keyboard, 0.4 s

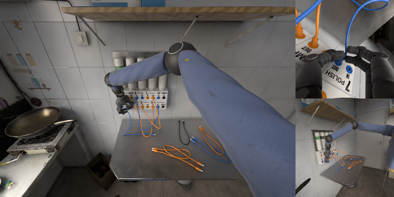R -181 573 759, 10 94 33, -83 26 -50, 1, tips 0 -11 158, 15 14 160, -15 11 160. Base. Head 7 31. Camera 773, 0 51 86, 100 0 0

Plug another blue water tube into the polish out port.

> d3 f1 w7 x1 thumb 0 1 -1 index 0 -1 0
